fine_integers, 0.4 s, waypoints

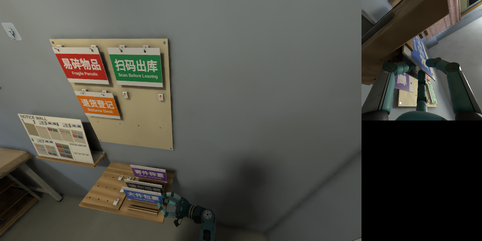R -43 389 59, -91 22 35, 18 -54 82, 21, tips 0 -19 152, 16 9 152, -16 9 153. Base. Head 86 33. Camera 36 89 734, 6 84 -54, 100 -7 0
-4275,38887,5945,11876,-9088,-19598,2073,0,-1852,15240,1643,949,15227,-1603,925,15258,0,0,0,15010,5761

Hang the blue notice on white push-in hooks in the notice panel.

-4349,38890,5893,11863,-9110,-19586,1083,0,-1319,15240,1243,749,15227,-1103,626,15258,78,0,-4,15004,5762
